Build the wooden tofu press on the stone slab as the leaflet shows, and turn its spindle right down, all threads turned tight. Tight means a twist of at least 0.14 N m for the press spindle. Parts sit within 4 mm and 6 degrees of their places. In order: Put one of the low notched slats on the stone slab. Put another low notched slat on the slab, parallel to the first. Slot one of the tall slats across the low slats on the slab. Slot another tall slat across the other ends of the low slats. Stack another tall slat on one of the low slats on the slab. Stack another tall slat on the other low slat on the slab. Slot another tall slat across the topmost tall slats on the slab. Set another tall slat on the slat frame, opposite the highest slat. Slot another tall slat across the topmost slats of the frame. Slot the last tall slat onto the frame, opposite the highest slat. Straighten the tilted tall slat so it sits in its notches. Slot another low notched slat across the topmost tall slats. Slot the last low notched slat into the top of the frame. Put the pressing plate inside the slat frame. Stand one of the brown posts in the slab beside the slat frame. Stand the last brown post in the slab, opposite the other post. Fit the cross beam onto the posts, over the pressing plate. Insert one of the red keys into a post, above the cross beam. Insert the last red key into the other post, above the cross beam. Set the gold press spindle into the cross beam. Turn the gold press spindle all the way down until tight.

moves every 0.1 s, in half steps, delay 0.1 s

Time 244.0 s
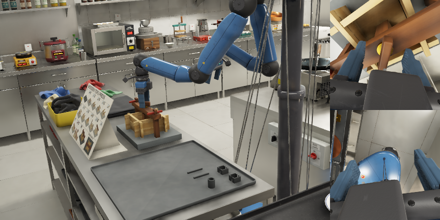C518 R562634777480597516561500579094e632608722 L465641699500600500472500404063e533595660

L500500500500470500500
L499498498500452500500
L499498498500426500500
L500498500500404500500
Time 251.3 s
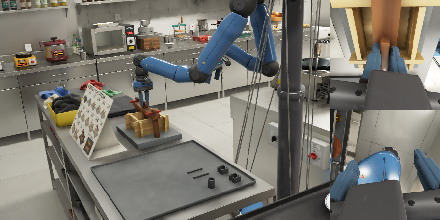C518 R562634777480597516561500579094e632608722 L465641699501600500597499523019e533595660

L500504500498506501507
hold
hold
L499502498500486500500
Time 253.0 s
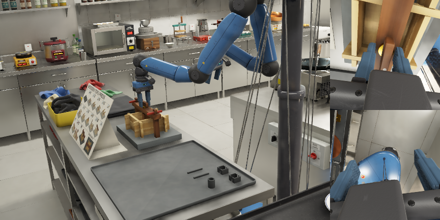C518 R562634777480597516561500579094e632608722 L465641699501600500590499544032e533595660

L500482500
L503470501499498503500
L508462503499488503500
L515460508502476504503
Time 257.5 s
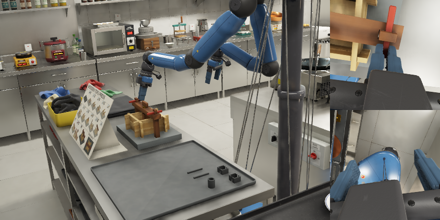C518 R562634777480597516561500579094e632608722 L458642731472595487458500591009e531582682

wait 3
L503500501499500503500
L505500502498500505500
L508500503498500505500
L506500504498500505500
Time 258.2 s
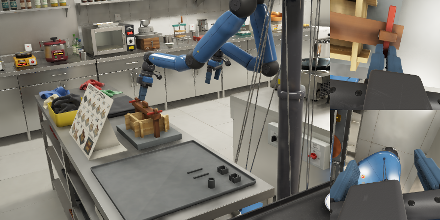C518 R562634777480597516561500579094e632608722 L459642731470594486458500591009e533583682

L505500502
hold
L503500501
L503500501
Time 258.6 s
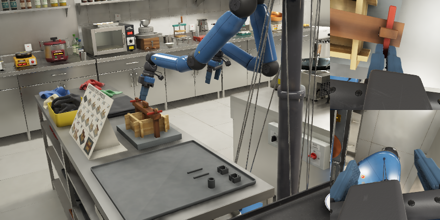C518 R562634777480597516561500579094e632608722 L460642731468594485458500591009e534583682

L500500500501500497500
L496498497502500495500
L494498496502500495500
L495498498502500495515
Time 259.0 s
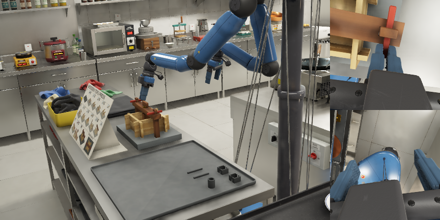C518 R562634777480597516561500579094e632608722 L460642731470594486458500591009e532583682

hold
hold
hold
hold
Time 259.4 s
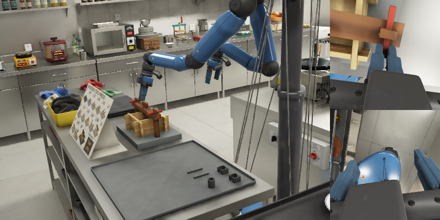C518 R562634777480597516561500579094e632608722 L459642731472595487458500591023e532582682

hold
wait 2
L500496500
L504486500
L512474501502500499500
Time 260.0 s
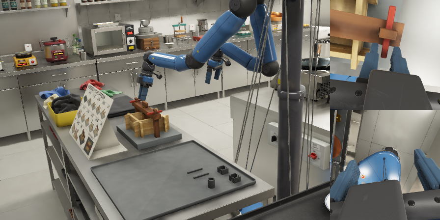C518 R562634777480597516561500579094e632608722 L459641731472595487458500591024e532582682

L522468496
L533466487503500501507
L550468474506500499500
L564468463508500498513
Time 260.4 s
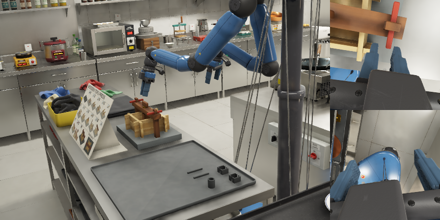C518 R562635777480597516561500579094e632608722 L465634729472595489458498591024e538589677

L576470455509500500500
L583472450511500499516
L579476452511500499500
L571478458508500498500
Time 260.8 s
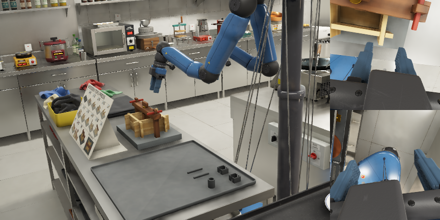C518 R562634777480597516561500579094e632608722 L482628719472596497458490590040e550601665

L554484468505500497500
L536490479504500498500
L519496489
hold
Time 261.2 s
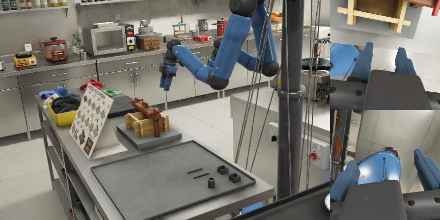C518 R562634777480597516561500579094e632608722 L492624713472596502459486590040e556605659

hold
hold
hold
hold
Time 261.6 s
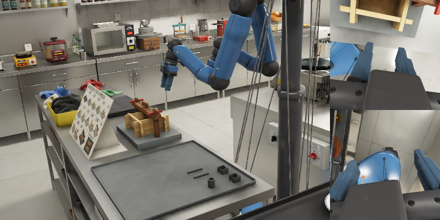C518 R562634777480597516561500579094e632608722 L493624713473596501459487590040e556605659

hold
hold
L500498500
hold
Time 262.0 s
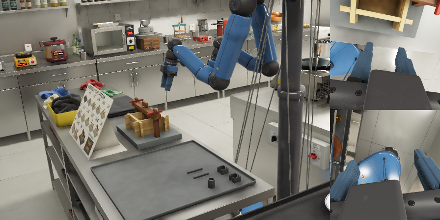C518 R562634777480597516561500579094e632608722 L493624713473596501458487590040e556604659

hold
hold
hold
hold
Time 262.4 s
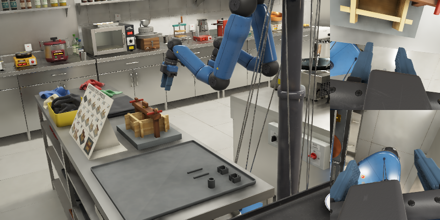C518 R562634777480597516561500579094e632608722 L493624713473596501458487590040e556604660

done
